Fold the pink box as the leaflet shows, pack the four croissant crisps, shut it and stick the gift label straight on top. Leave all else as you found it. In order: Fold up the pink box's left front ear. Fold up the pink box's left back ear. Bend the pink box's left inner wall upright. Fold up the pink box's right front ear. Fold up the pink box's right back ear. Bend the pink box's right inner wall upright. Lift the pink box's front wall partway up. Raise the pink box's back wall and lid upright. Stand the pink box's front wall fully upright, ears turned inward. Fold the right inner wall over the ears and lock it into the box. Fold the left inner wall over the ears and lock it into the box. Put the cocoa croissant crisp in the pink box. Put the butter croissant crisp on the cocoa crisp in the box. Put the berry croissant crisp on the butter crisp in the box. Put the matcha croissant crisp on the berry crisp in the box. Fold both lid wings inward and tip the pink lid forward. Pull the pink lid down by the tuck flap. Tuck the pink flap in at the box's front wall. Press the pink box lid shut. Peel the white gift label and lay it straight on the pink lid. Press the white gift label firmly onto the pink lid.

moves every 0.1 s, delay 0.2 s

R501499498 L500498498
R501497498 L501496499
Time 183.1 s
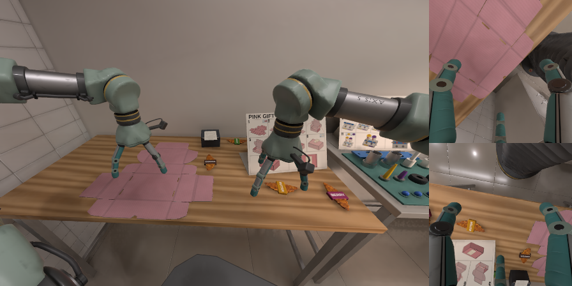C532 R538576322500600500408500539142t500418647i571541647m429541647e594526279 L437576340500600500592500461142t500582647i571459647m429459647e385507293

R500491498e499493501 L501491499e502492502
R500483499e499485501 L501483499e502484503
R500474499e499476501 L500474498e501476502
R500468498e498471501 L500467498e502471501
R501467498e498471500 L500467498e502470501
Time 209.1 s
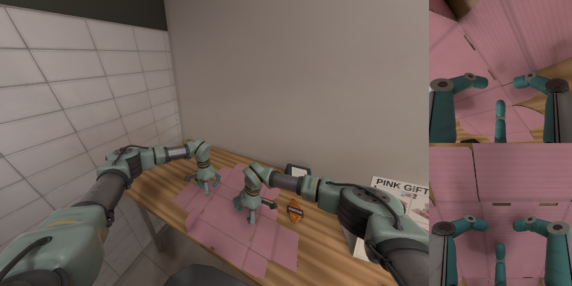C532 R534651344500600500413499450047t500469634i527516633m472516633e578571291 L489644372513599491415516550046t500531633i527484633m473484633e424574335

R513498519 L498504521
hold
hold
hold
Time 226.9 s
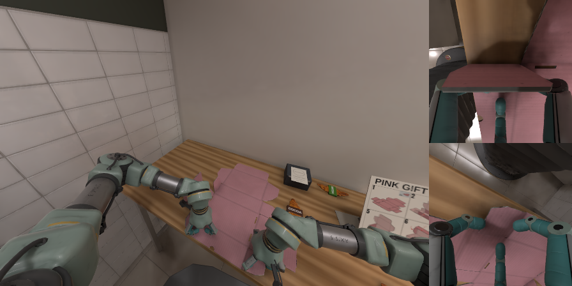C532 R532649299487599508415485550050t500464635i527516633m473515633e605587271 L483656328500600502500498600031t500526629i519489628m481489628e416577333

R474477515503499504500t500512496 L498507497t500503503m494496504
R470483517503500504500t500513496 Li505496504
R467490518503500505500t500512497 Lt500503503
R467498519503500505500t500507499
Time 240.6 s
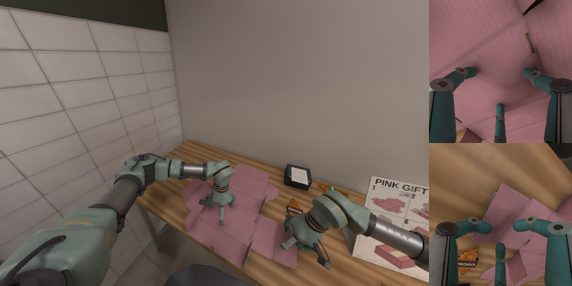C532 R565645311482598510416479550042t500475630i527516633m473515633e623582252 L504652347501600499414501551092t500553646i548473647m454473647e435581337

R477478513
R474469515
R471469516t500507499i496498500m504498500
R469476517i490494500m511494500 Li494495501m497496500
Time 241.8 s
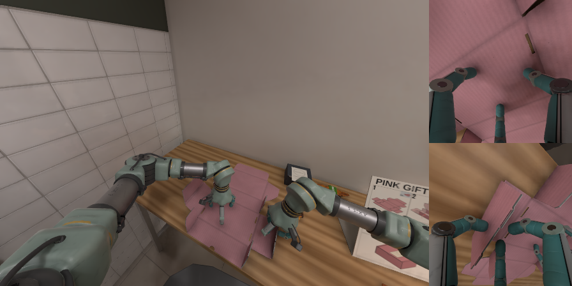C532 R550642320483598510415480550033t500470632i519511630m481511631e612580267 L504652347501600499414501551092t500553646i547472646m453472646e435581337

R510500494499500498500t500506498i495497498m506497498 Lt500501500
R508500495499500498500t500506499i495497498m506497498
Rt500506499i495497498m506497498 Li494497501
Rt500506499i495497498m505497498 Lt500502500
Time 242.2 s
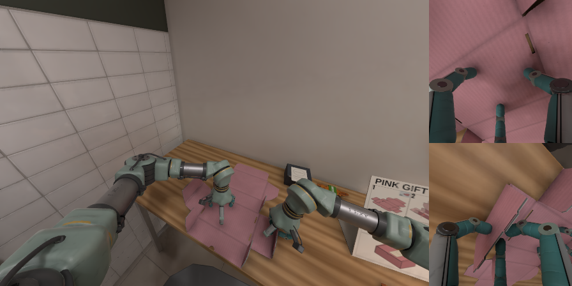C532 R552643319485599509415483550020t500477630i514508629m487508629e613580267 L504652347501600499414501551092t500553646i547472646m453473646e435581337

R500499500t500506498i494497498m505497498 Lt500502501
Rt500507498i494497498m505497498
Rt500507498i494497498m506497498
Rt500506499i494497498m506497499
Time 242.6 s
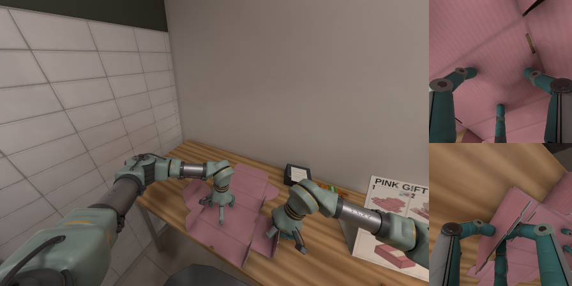C532 R553643318486599508415484550009t500482630i509505627m492505627e613579266 L504652347501600499414501551092t500554646i547473646m453473646e435581337

Rt500506498i493496497m506497498 Lm497497501
Rt500507498m507496497
R500494500499500499500i492496495m508496496 Li494497502
R501483500498500497500t500508496
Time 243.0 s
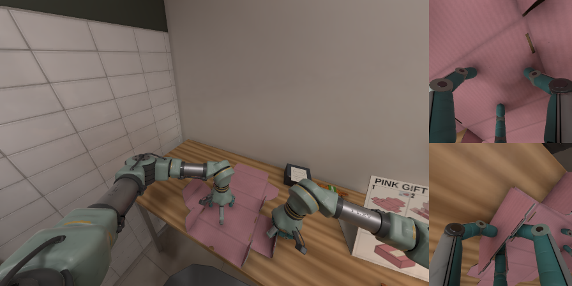C532 R553643318486599508415484550003t500486630i507503628m494503628e613579266 L504652347501600500414501551092t500554647i547473646m453473646e435581337

R499473501497500495500t500508496i491496495m509496495 Lt500501500
R493467504496500493500t500509495i491496494
R486468507496500492500i490495494m509495494 Lt500501499i494496501
R480470511495500491500i490495493m510495493
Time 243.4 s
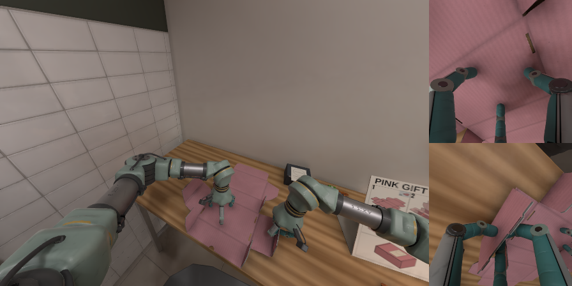C532 R554640317488599507415487550002t500487631i507503629m495502629e613576268 L504651347501600500414501551092t500554647i547473647m453473647e435581337

R477474513495500491500t500509495
R474477515494500490500i489495492 Lt500499500m497497501
R472481516494500490500i489494492m510494492
R470487517495500491500t500509494m511493492
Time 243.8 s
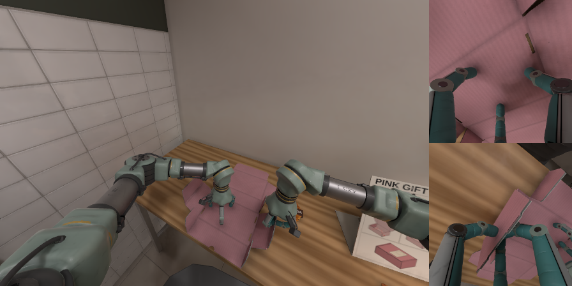C532 R550630320497600502414497551001t500488632i506503631m495503630e605567277 L504651347501600499414501551093t500555646i547473647m453473647e435581337

R469490517496500492500
R469492518496500493500t500510493i488493491
R477496513t500506496i493496495m506496495
R495498502501500501500t500501499i499500499m501500499 Lm497498501
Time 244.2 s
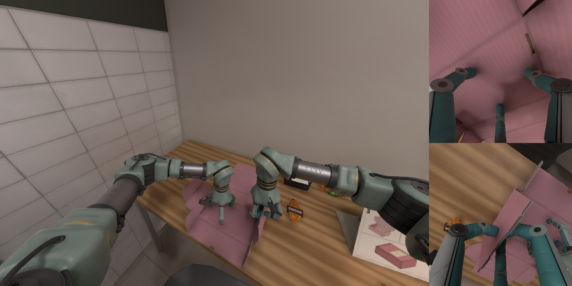C532 R541625325508600495414510550001t500488633i506503632m495503631e590560288 L504651347501600499414502551093t500555646i547472647m453472647e435581336

R514499492504500506500t500499499i501501499m499501499 Li493498500
R526500485506500510500t500497499i502501499m498502499
R529501484506500511500t500496499i503502499m497502499
R527504485506500511500t500493500i507504500m492504500 Lt500499501
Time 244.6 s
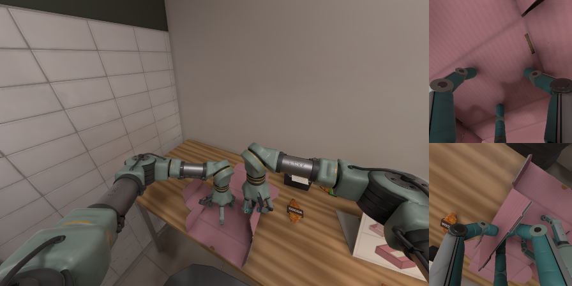C532 R535624328512599493415514550002t500487633i507504632m494504632e586559290 L504651347501600499414502551093t500554646i547472647m453472647e435581336

R525505486506500510500t500486501i514508501m485508501 Li494498501m498498501
R524506486506500510500t500484501i517510501m483510501
R523498487505500509500t500489500m487508501
R520482488 Lt500499500i494498502
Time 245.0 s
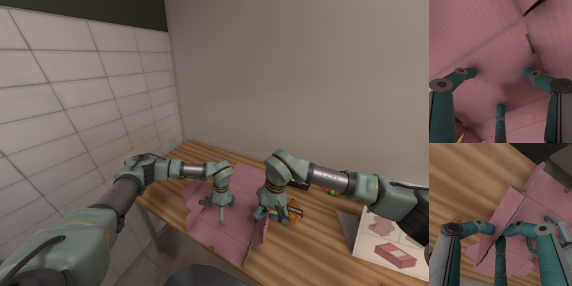C532 R544625323498600501414498550019t500479633i514508632m487508631e601564281 L504652347501600500414501551093t500554647i547473646m453473647e435581337

R508474487501500504500t500500499
R485484483499500506500
R465501477497501509500m499500500
R452512473496501512500
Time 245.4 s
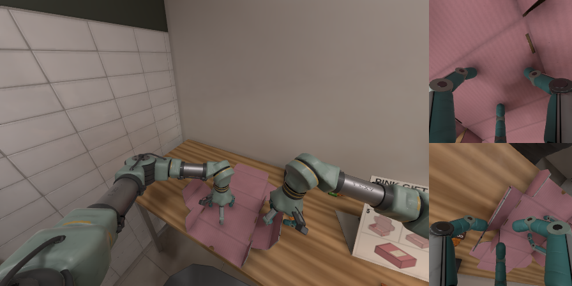C532 R550621319490599506414489550046t500468633i526515632m474515632e610565272 L504651347501600500414501551092t500554647i547473646m453473647e434581337

R450515472496501513500
R449515472497501513500
R449515472497501513500
R449515472497502513500e484536502
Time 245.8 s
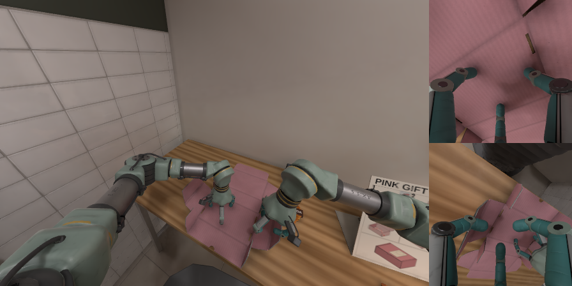C532 R537623311479598503417481552046t500469633i527516633m473515632e609572273 L504651347501600500414501551092t500554647i547473647m453473647e435581337

R449515472497502513500 Lm498499501
R450516472497501513500e478542499 Lt500499499
R457521476497501511500e478550493
R473532485
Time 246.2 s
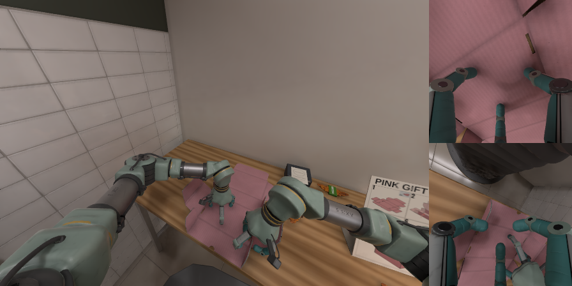C532 R521627303466594501420471553046t500469633i527516633m473515632e603584274 L504651347501600500414501551092t500554647i547473647m453473647e435581337

R489543494499500504500 Li493498501
R498549498 Lt500501501
R501544500
R501528499
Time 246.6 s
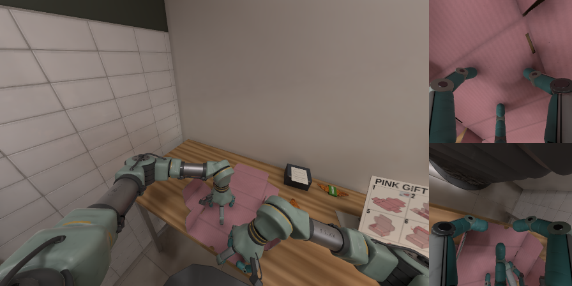C532 R507637296456590498425464555046t500469633i527516633m473515632e597599272 L504652347501600499414502551092t500553646i547473647m453473647e435581337

R501512500 Lt500501500
hold
hold
Li493498500m498498500
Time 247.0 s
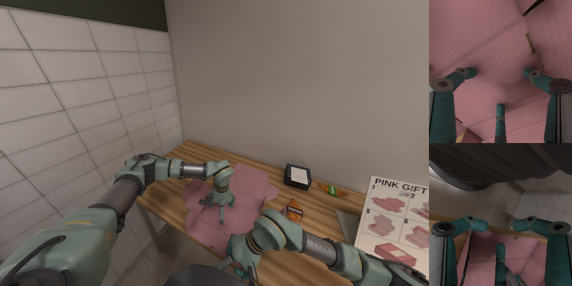C532 R507649296455589498425463555046t500469633i527516633m473515632e596606267 L504652347501600500414501551092t500553647i547473647m453473647e435581337

hold
hold
R501499500 Lt500501500
R501500501 Li493498501
hold
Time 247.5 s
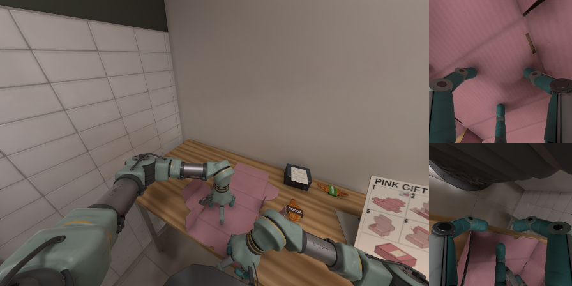C532 R507649296455589498425463555046t500469633i527516633m473515632e596606267 L504652347501600500414501551092t500554646i547473646m453473646e435581337

Lm499498501
hold
Li493498502
hold
R501499500 Lm499498502
R504499505 Lt500502501
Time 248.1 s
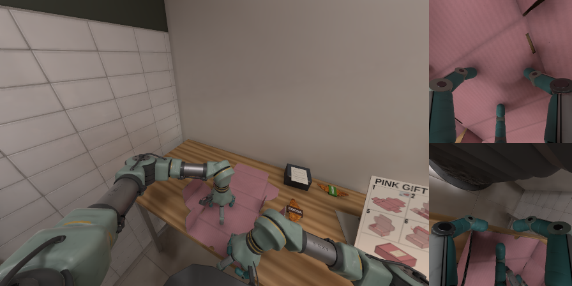C532 R508649296455589498425463555046t500469633i527516633m473515632e596606267 L504652347501600500414501551092t500554646i547473646m453473646e435581337

R507499510
R508497512 Lt500501500
R506494510501500499500
R504491507
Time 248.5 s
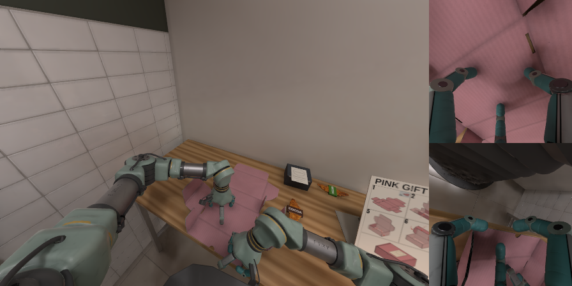C532 R509649298455589498425464555046t500469633i527516633m473515632e597606267 L504651347501600500414501551092t500554647i547473647m453473647e435581337

R503490505502500499500 Lt500499500
R503489505502500499500t500501500
R504489506502500499500 Li493498501m499498500
R506484509503500498500
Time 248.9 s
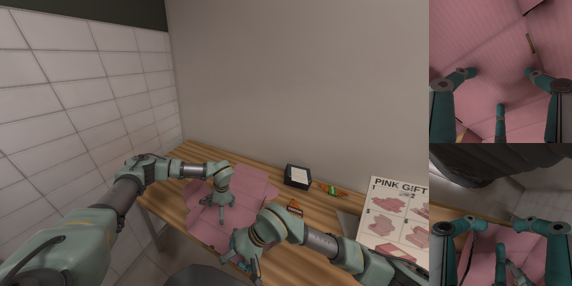C532 R510647300456590499425464555046t500468633i527516633m473515632e597604268 L504652347502600500414502551093t500555647i547473647m453473647e435581337

R508478513504500498500t500501499
R510475518505500497500 Lt500499500
R512475521506499497500 Lt500499500
R514478524506499497500t500502499
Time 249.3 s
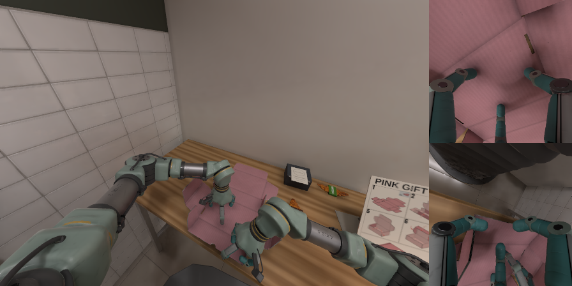C532 R512642303458591502424463554046t500468633i527516633m473515632e598600270 L504652347501600499414501551093t500554647i545471647m452473647e435581337

R515482527506499497500 Li496501501m502498501
R516487528506500497500 Li496502501
R517492530506500497500 Li497502501m503498501
R517497530506500497500 Li497503501
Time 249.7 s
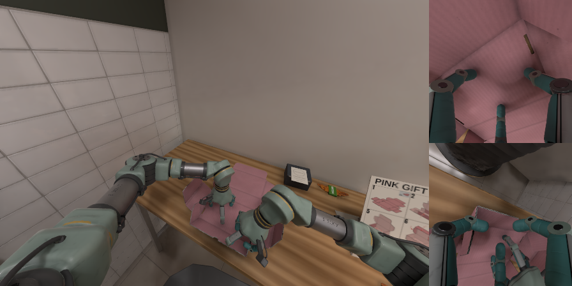C532 R516635309460592507423463552045t500470632i527516633m473515632e600594273 L504652347501600499414501551093t500554647i545471646m451473646e435581337

R516501528505499497500t500499500 Li498503501m504498500
R508497513503499499500t500498501
R498490495499499501500 Li498504502m505497501
R489485479496500503500t500497502 Li498504502
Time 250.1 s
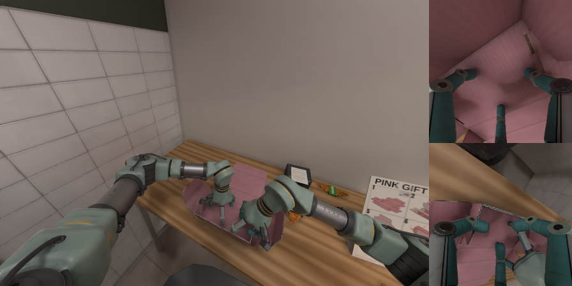C532 R522633319464592513422463550044t500471631i527516633m473515632e601590274 L504652347501600500413501550093t500554646i545471646m451473646e435581337

R486484473495500503500 Li498504502
R494482487498500501500t500498501 Li498504502m505497501
R506480509503499499500t500499500
R519485534507500496500t500501500 Lt500499500i498505501
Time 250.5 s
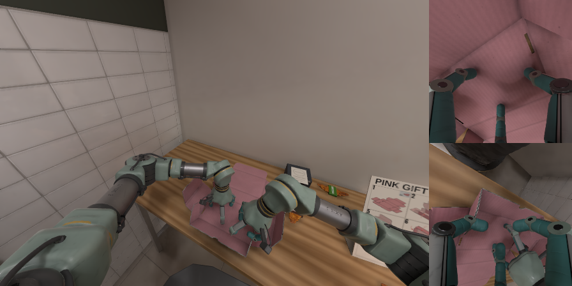C532 R519630314462592510422463551046t500469633i527516633m473515632e600589274 L504652347501600500413501550093t500554647i546472647m452473647e435581336

R528495549510500495500t500501500
R532504557511500494500
R534507560512500493500e500489504 Li499505501m505497500
R534508560512500493500
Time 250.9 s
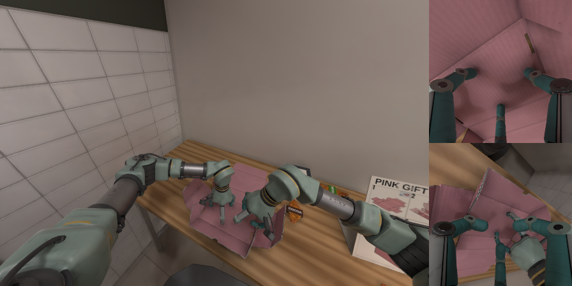C532 R523625322465592515421462549046t500469633i527516633m473515632e601584276 L504652347501600500413501550093t500554646i546472647m452473647e435581336

R534508560513500493500
R534508560513500493500 Li499506502m505498501
R534508560513500492500
R534508560512500492500 Lt500498501m504499501
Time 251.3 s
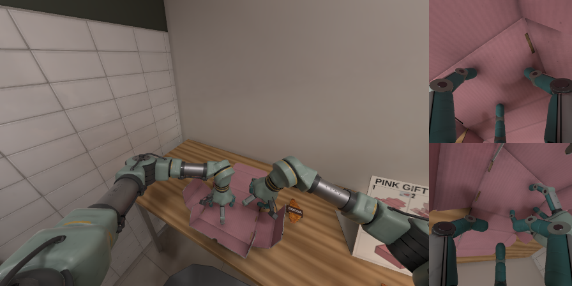C532 R536628345473592529418462542046t500469633i527516633m473515632e601581277 L504652347501600500413501550092t500555646i546472646m454472646e435581336

R532510557512501493500
R524521542509501495500
R512535522 Lt500499500m503500500
R504546507 Lm502500500
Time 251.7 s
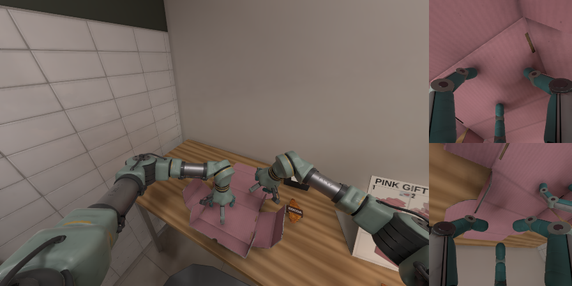C532 R547631363479590539415464538046t500469633i527516633m473515632e596581280 L504651347501600500413501550091t500554647i546473647m454472647e435581336

R499549500 Li500505501
R499536499
R499520499
Lm502500501
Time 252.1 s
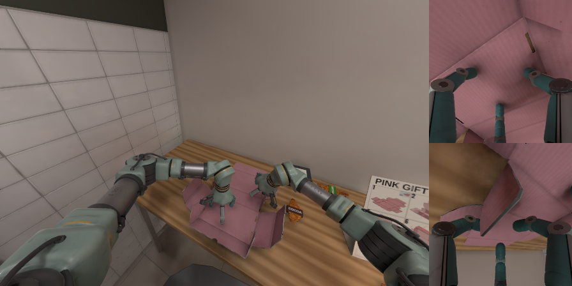C532 R550646369482588543414464537046t500469633i527516633m473515632e592588280 L504651347501600499413501550091t500554647i546473647m454472646e435581336

Lm501501501
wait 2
Li501505501
hold
R499499499
Lm500501501
Lt500499499
hold
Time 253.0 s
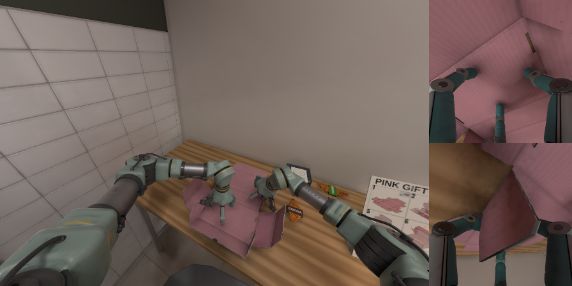C532 R550649369482588544414464537046t500469633i527516633m473515632e591592279 L504651347501600500414501550091t500554647i546473647m454472647e435581336

Li502505500m500501500
R499499500 Lt500501500
Li502505501
R498499499500499500500 Lt500501501m500501501
R495499496500498500500 Li503505502
R493498494500497500500 Lt500501501i503504502
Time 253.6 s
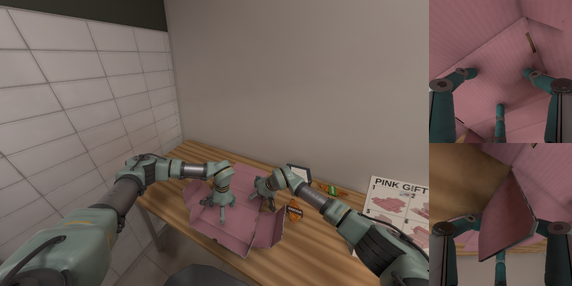C532 R550649369482588544414464537046t500469633i527516633m473515632e591592279 L504652347501600500414501550091t500553646i546473646m454473646e435581336

R493496493
R495493493499499500500 Lm499501501
R495491493498499501500 Lt500502500
R496490493498500501500t500501499 Li503503501
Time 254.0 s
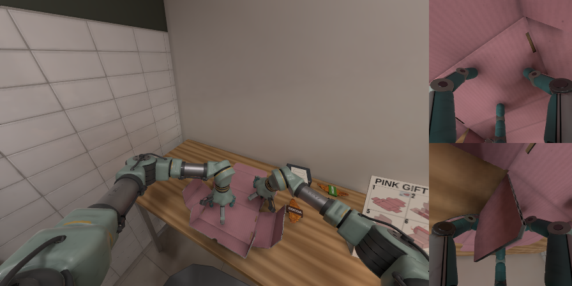C532 R548649367481588543413464534046t500469633i527516633m473515632e591592279 L504651347501600500414501550090t500553647i546474646m454473647e435581336

R495489494498500501500
R495486492498500501500 Li503502501
R493481488497500501500
R491478483497499501500 Lm497501500
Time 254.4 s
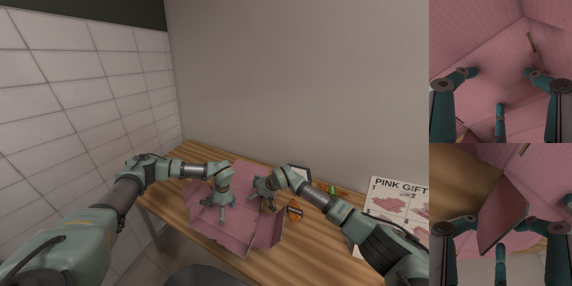C532 R547646366480588542413464534046t500468633i527516633m473515632e592590279 L504651346501600500414501550091t500554647i547475647m455473647e435581336

R488478479498497500500t500502498 Li502501501
R487480476500494498500
R486483474501492497500 Li499499502m497502501
R484487472501489497500t500502499
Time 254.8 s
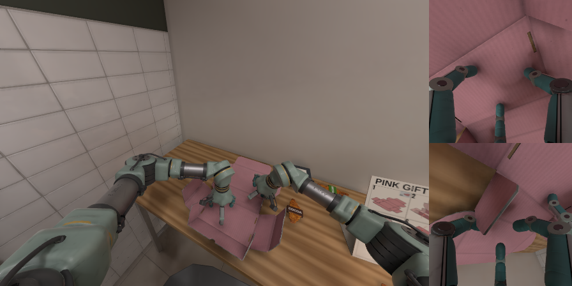C532 R545640361478589540413464533046t500468633i527516633m473515632e595587278 L504652346501600500414501551093t500554647i550475646m454472646e435581336

R484490471501488498500e511492495
R484494470501486498500 Li497498501m496502501
R485497470501485498500t500501500
R486500472501486499500t500501501 Li496497501
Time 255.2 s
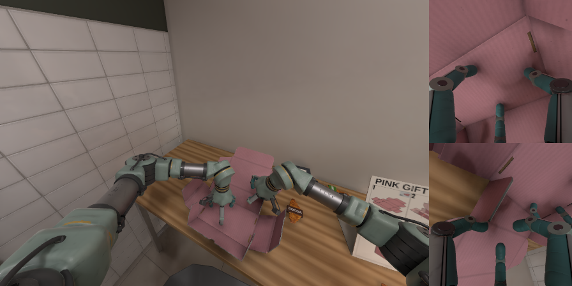C532 R541635353477589539408467522046t500469631i527516633m473515632e599584277 L504652346501600499414501551093t500554647i550476647m454472646e435581336

R488502476500489500500t500500501
R490503480499491501500 Li495496501
R492504483499493501500t500499501
R493504487499494501500 Li495496501m496503501
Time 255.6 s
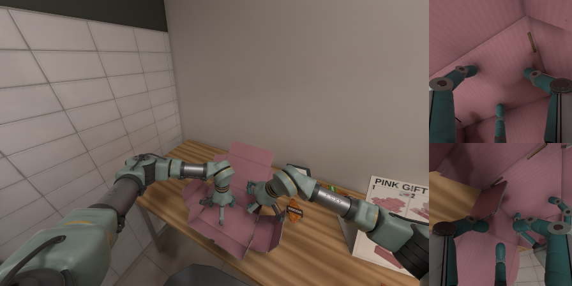C532 R536633345473589537405469506045t500471631i527516633m473515632e603583275 L504652347501600500414501551093t500554647i549475646m453472647e435581337

Rt500498502 Li494496501
Li494495502
R499503498 Li494495502
Li493495501
